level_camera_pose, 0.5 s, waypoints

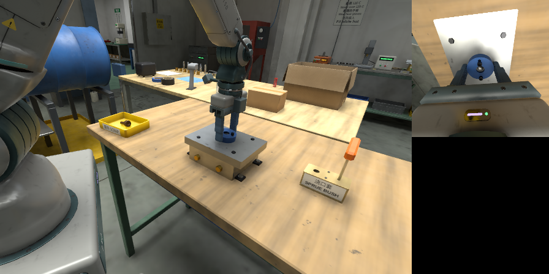R 70 254 526, 0 100 0, 65 0 76, 59. Base. Camera 342, 2 46 89, 100 -4 0
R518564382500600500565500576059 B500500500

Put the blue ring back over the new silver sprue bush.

R518562381500600500565500576049
